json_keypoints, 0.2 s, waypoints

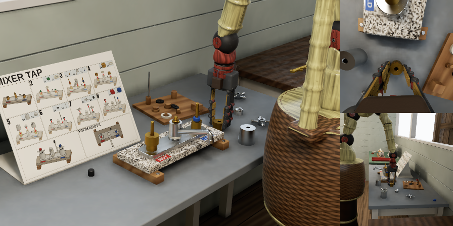R 455 28 30, -1 0 -100, 94 34 -1, 39. Base. Camera -808 1242 810, 72 -57 -40, -60 -80 4
{"arm": {"points": [456.3, 28.3, 149.7, 427.6, 17.7, 29.9, 483.3, 38.1, 29.4]}, "base": [0.0, 0.0, 0.000]}

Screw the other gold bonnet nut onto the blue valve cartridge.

{"arm": {"points": [456.2, 28.0, 155.1, 432.0, 19.1, 35.2, 479.1, 36.3, 34.9]}, "base": [0.0, 0.2, 0.000]}
